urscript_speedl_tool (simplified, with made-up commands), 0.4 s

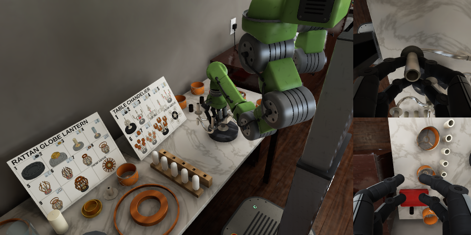R 452 595 1405, 0 100 0, -66 0 -75, 22, tips 18 -19 147, 18 19 147, -18 19 147, -18 -19 147. L 130 713 939, 0 100 -1, -64 0 77, 13, tips 18 14 147, 18 -15 146, -18 -5 146, -18 5 146. Base. Camera 923, -5 58 81, 100 8 0

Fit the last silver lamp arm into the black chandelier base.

right: speedl(in_tool([0.000, 0.000, 0.000, 0.00, 0.00, 0.00]), a=5)
right: rq_move(211)
right: set_thumb([0.000, 0.000, 0.000])
right: set_index([0.000, 0.000, 0.000])
right: set_middle([0.000, 0.000, 0.000])
right: set_ring([0.000, 0.000, 0.000])
left: speedl(in_tool([-0.067, 0.005, -0.046, 0.00, 0.01, 1.44]), a=5)
left: rq_move(255)
left: set_thumb([0.000, 0.000, 0.000])
left: set_index([0.000, 0.000, 0.000])
left: set_middle([0.000, 0.000, 0.000])
left: set_ring([0.000, 0.000, 0.000])
set_base([0.000, 0.000, 0.000])
